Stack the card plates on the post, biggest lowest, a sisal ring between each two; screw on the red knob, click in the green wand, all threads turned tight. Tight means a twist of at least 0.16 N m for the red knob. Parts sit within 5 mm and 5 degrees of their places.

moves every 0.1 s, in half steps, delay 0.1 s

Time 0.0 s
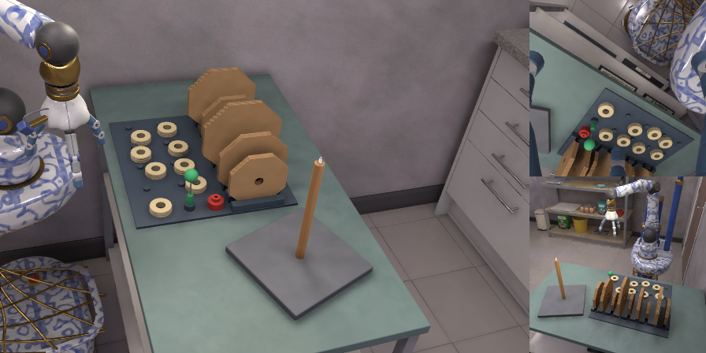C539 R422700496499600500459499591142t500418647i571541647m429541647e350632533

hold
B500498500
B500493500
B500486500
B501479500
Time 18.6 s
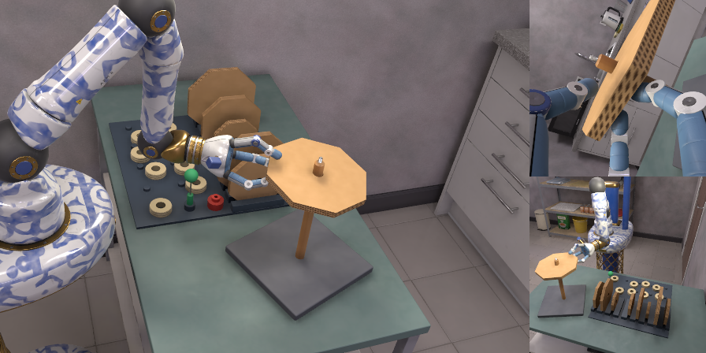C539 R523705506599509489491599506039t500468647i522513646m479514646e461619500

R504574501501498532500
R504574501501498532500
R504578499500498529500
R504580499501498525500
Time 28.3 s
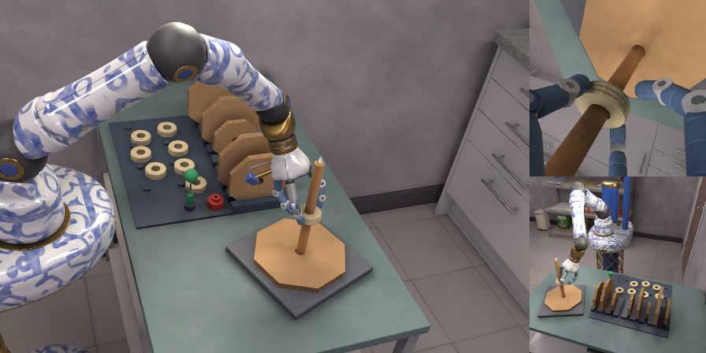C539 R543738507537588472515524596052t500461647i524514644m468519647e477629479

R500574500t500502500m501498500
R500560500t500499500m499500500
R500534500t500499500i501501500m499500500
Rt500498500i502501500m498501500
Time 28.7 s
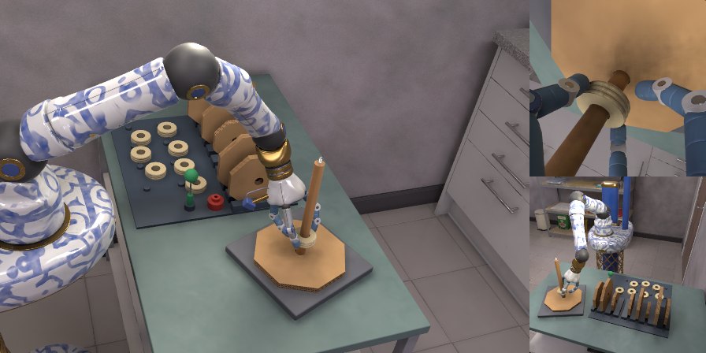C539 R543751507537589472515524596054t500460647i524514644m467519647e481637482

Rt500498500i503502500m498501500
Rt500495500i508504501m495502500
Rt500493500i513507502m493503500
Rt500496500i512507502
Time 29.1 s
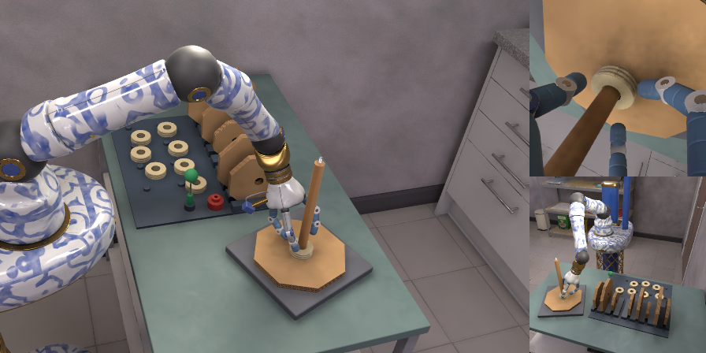C539 R543751507538588472515524596063t500456647i529517645m464521647e481637482

Ri508505501m497502500
R498498501i504502500
R484486512i502501500
R467472526502498499500
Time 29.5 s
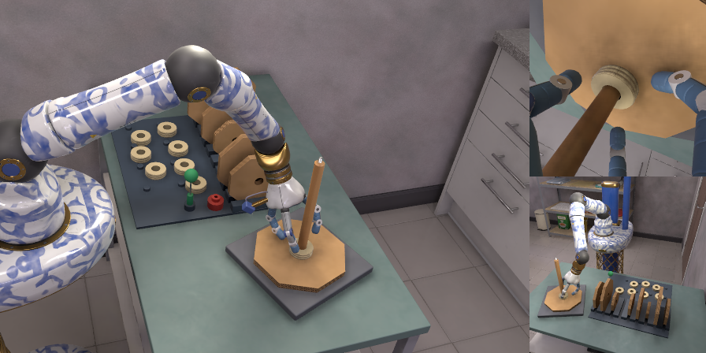C539 R542751507537589472515524596076t500453647i539523647m460523647e481635482

R449460537504494495500
R436452545506488493500t500503500i498499500m503498500
R430448552507486492500t500509500i493496500m507496500e455440509
R427448555507484492500t500512500i490494500m511494500
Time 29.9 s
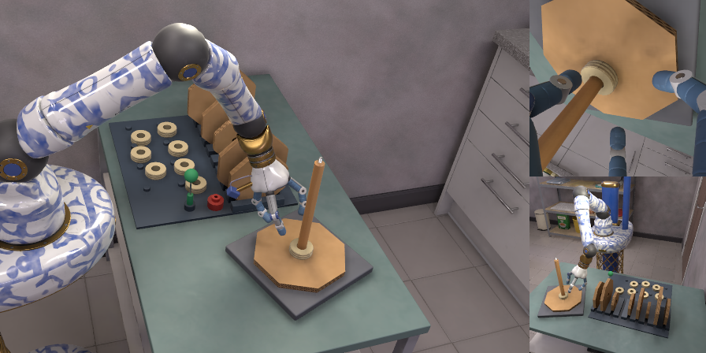C539 R530741516543588479510519598074t500455647i539522647m461522647e472623485

R429450556507484492500t500513500i490494500m511494500
R428452558507486492500t500511500i490494500m510494500
R428456560507486492500t500505499i495497499m505497499
R429458562507484492500t500503500i499499500
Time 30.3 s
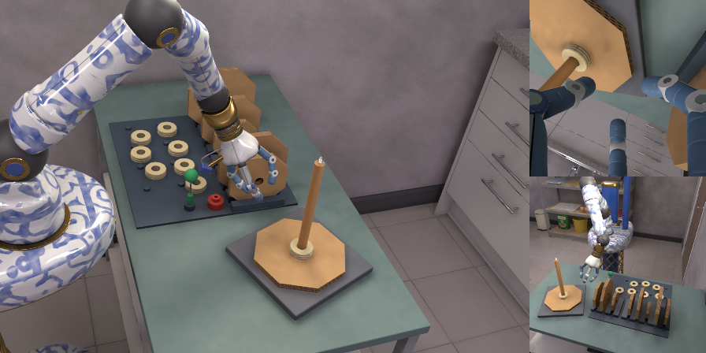C539 R514730528551585489499513599045t500470647i527515647m474515647e460612488

R432460567507484492500t500502499i499499499m502499499
R436464573507484492500t500505499i495497499m506497499e466482517
R441470578507486490500t500501500i499499500m501499500e475490522
R444476581509486490500t500502500i498499500m501499500
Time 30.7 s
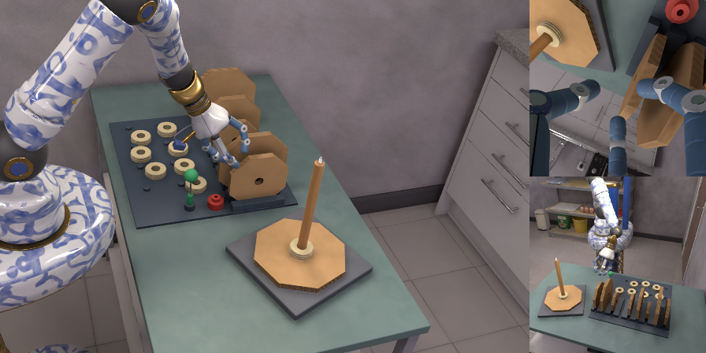C539 R499722544558581500488508599037t500474646i524513646m478513646e452608493

R449482587507486492500t500499501i501501501m498501501
R454486591506486493500
R459492594506488493500
R463496595506490493500t500499500
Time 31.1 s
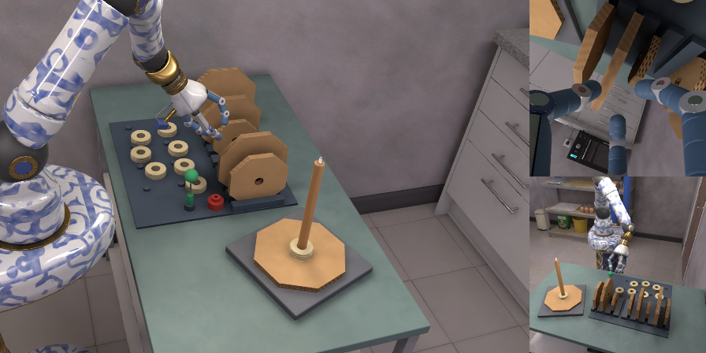C539 R488718563562577511478504597039t500473647i524514647m476514647e449610502

R467500596506490495500
R469502597504492495500e501540552
R469502597504492495500e500544556
R471502598504492495500e493544556
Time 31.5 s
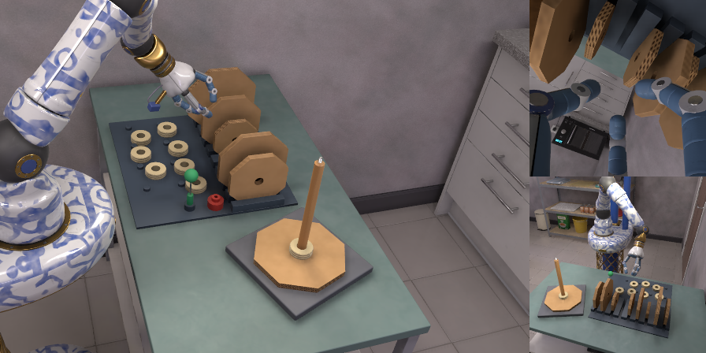C539 R480718585565574517472502596039t500472647i524514647m476514647e448619514

R470502600506494495500
R469504597505494497500
R471504598503494497500
R472502594503494497500
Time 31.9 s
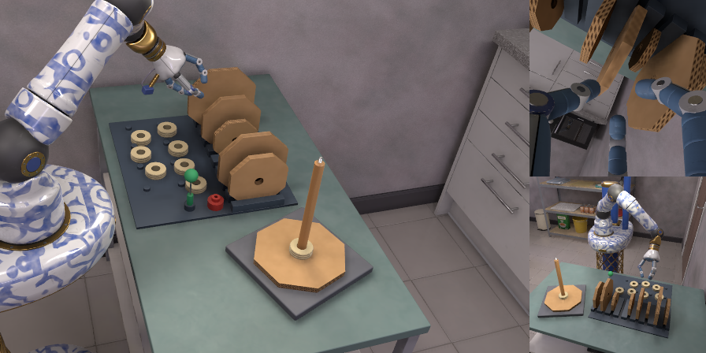C539 R472718607565572522468501595039t500472647i524514647m476514647e444630528

R476502578503496497500
R483500557503496497500
R491500531
hold
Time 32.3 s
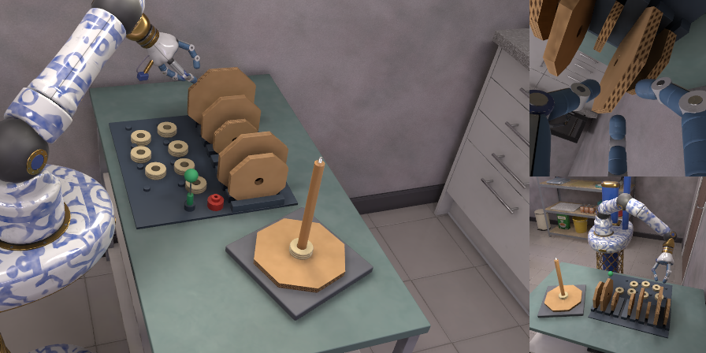C539 R467719622566571524465500594039t500472647i524514647m476514647e439638535

hold
hold
R511510503
R522520509t500503500i498499500m503499500
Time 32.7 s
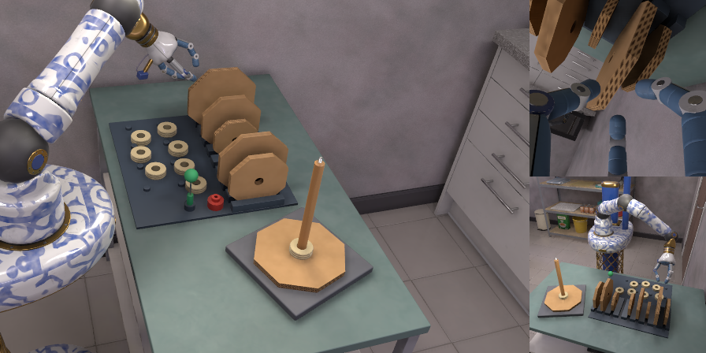C539 R468720623566571525465500594039t500472647i524514647m476514647e439639535

R528528511t500506500i496497500m504497500e515530507
R529528509i496497500m504497500
R525526508t500506500i496497500m504497500
R519520506t500506500i495498500m505498500
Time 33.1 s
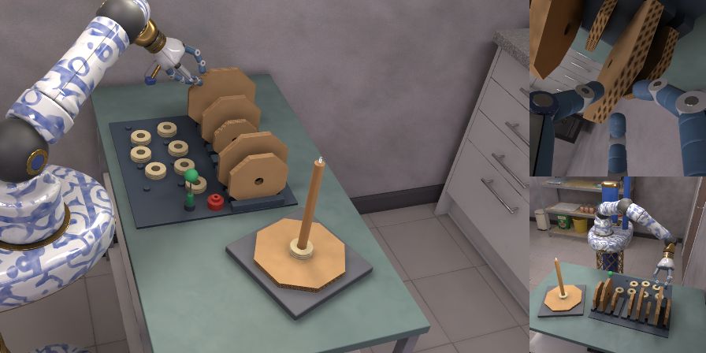C539 R473725625566571525465500594030t500478647i521512647m480511647e442645537

R511510503t500506500i495498500m505498500
Rt500503500i495498500m505497500
Rt500500499i495497500m500499500
Ri495496499
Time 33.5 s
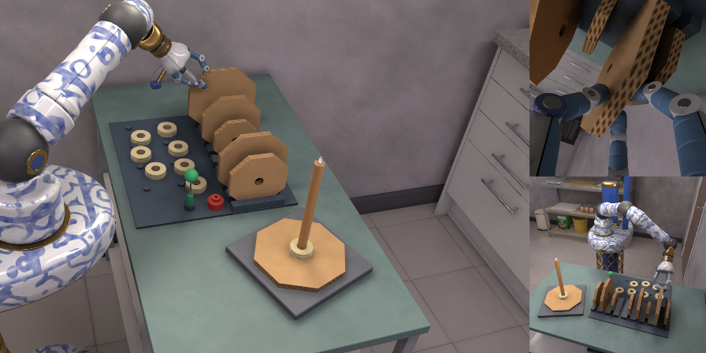C539 R475727626566571525465500594021t500482647i516510647m484510647e442647537

Ri495496499m499500499
Ri495496499
Rt500504499i496497498m505497498
Rt500510495i489493493m512493494
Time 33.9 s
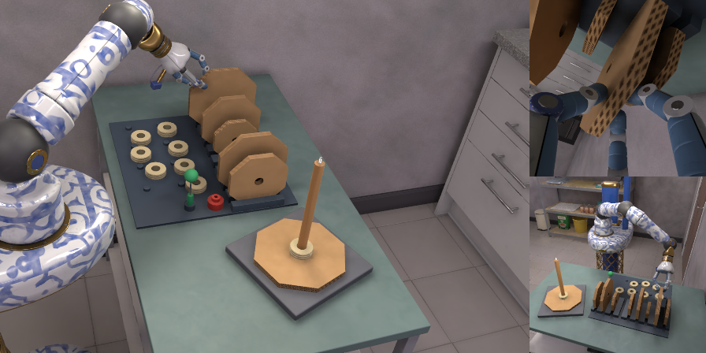C539 R475727626566571525465500594019t500480647i512508647m484510646e442647537

Rt500516492i483489488m519489489
Rt500517492i483487488m517489490
Rt500517492i488487491m510489493
Ri490487492m507489494
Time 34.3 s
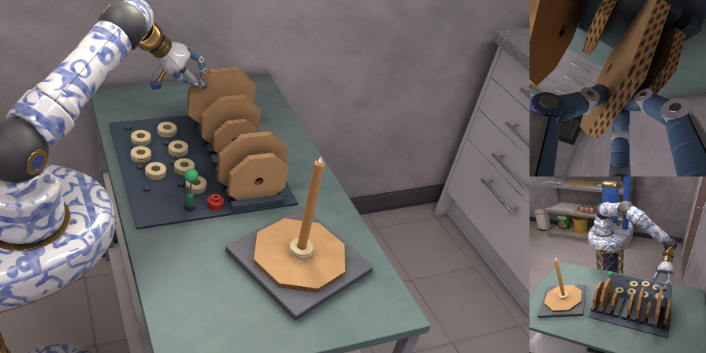C539 R475727626566571525465500594009t500482646i506508644m493508643e442647537

R500496500t500516492i491487492
R500474500i491486492m507489494
R500448500
R501426498493500496500i492486492m507488494
R501408498486498492500
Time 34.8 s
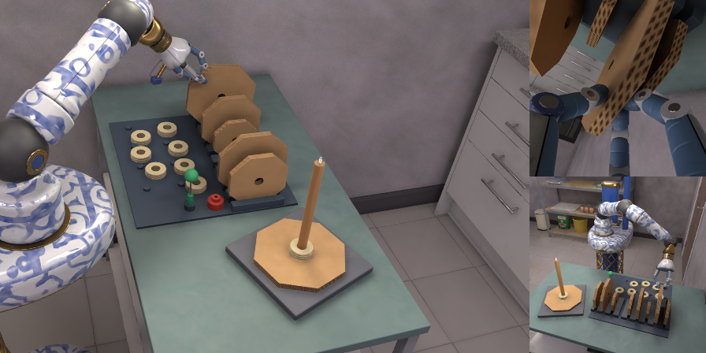C539 R475720626567571524465501594009t500482646i506507644m492507643e441642536

R501398498482498490500i493485492m506488494
R502394492479498487500e479480500
R505396483475496486500i494485493m505488494e482480499
R512398474474496484500e481474494
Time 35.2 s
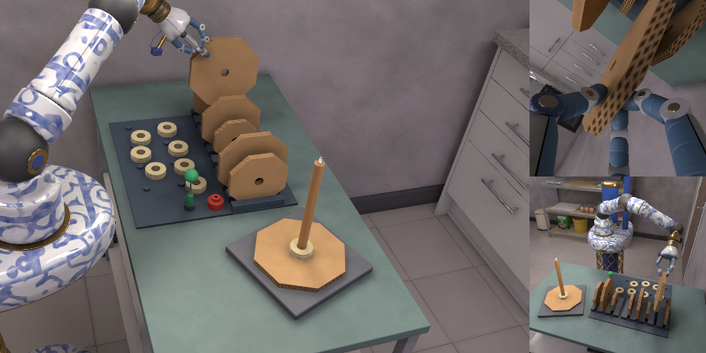C539 R476697624572567516464518592009t500481646i506506644m492506643e437636535

R517410457472496483500e488466486
R524422442470496481500t500518491i495485493m504488495e495456475
R531440426468496480500e505450464
R537456413468498480500t500519491i496485494m503488496
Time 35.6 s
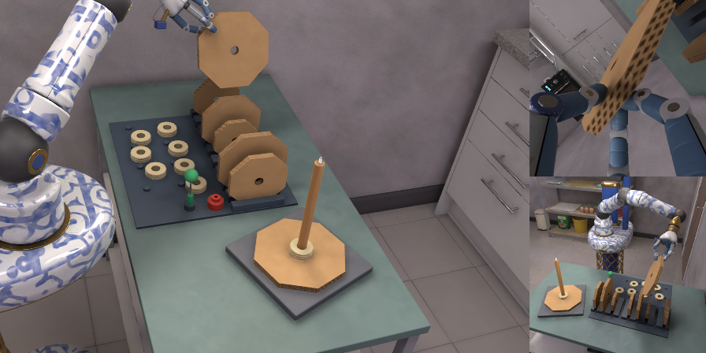C539 R482677611581558504465545582009t500481646i506506644m492506643e436626529

R539470405468498482500
R540480403468496482500
R540486401468496482500
R540488401468498482500t500519490i497485494m502488495
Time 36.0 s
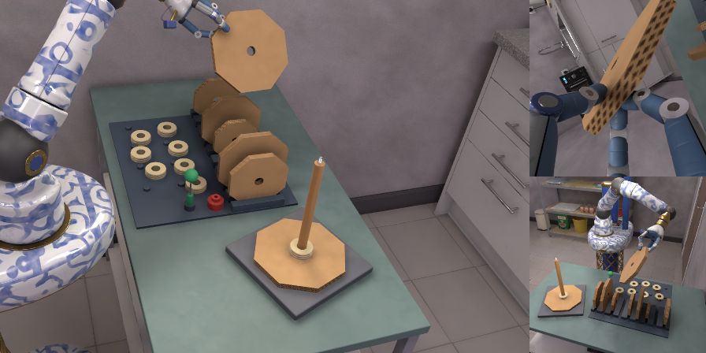C539 R491671590589545494470567568009t500480647i506506644m492506644e437614517

R540490401470498483500e504466453
R538492401470498483500e504468453
R539494399468498482500
R539496399468496482500t500520490m501487496
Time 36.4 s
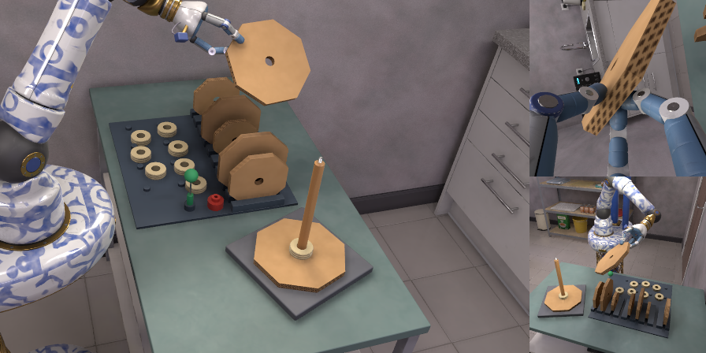C539 R500669571594532489478583552009t500480647i506506644m492506644e437607507

R539498399468496482500
R537500398470498483500
R534504400470498483500
R534510400470496483500
